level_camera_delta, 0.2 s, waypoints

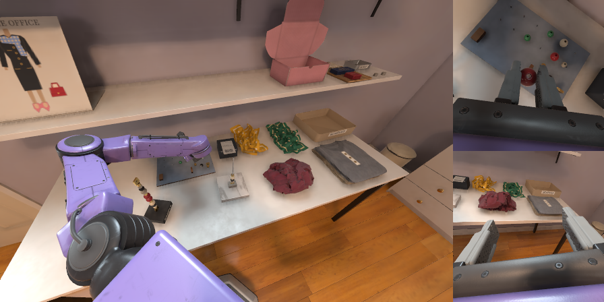R 530 384 -117, 3 12 99, 92 -38 2, 94. L -195 561 525, -44 76 47, 72 -1 69, 25. Head 34 45. Camera 1543, 0 71 71, 100 0 0

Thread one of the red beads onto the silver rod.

R500500500500500500500 L555477468499514500476
